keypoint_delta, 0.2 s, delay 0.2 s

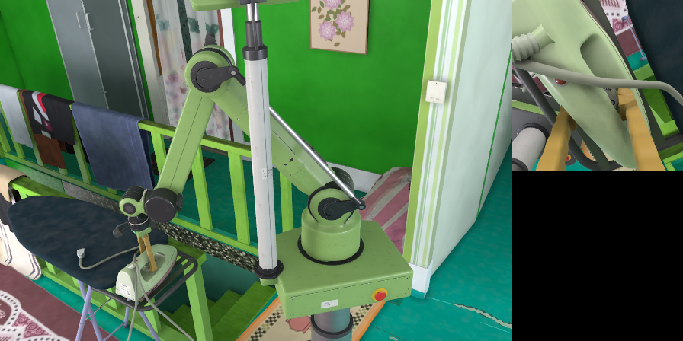R -443 1049 1236, 0 100 0, -64 0 77, 47. Camera 1908, -3 50 87, 100 7 0

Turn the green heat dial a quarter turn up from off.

R500505498505499524496499481
